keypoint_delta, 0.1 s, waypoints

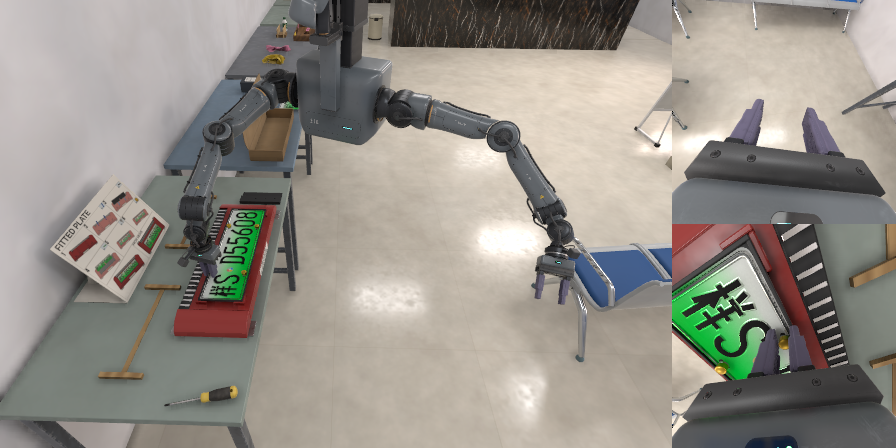R -435 1012 904, 0 100 0, -96 0 29, 18. L 660 922 727, -25 61 -75, -95 0 31, 56. Base. Camera 1100, 1 66 76, 100 -1 0

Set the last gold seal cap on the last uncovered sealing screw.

R499500499506501500497501503 L500500500 B500500500
